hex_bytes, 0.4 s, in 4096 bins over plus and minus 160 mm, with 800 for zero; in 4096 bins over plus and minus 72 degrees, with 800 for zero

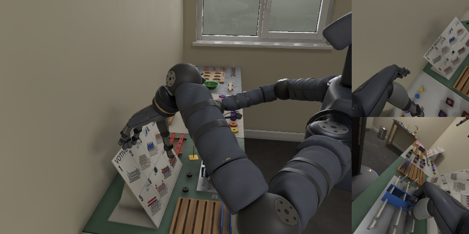R 169 721 1167, 0 100 -10, -25 -9 -96, 0, tips 15 38 124, 17 55 126, 7 44 70, -10 41 62, -21 40 56. L -66 386 671, 0 100 0, 85 0 -52, 96, tips 15 12 123, 21 -106 124, 4 -106 125, -13 -107 122, -28 -104 102. Base. Camera 813, 0 41 91, 100 1 0

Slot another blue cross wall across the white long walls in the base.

8097F58328067F47FFFF9800800800800800800800800800800800800800800800800800800800800800000800800800800800800800800800800800800800800800800800800
